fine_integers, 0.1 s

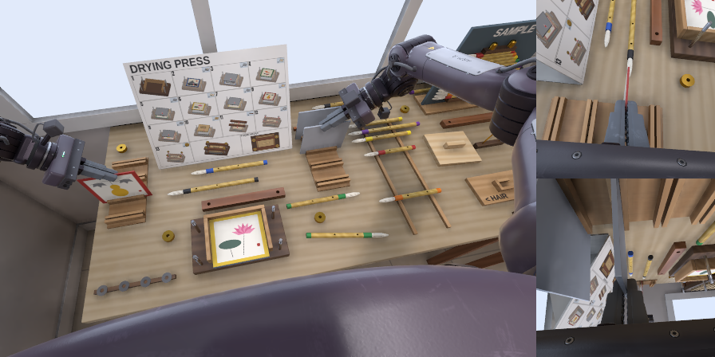R 583 -270 905, 0 79 -62, -100 0 0, 3. L 532 300 905, -3 -65 -76, -100 1 4, 2. Base. Head -12 59. Camera 123 -14 1457, 50 -10 -86, -20 -98 0
58340,-27050,90493,-16758,16837,8144,331,53211,30010,90499,18078,-17960,6225,154,0,0,0,-2022,10296

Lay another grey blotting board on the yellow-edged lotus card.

58342,-27046,91244,-16758,16834,8144,0,53252,30047,91250,18079,-17965,6235,0,1,4,0,-1992,10268
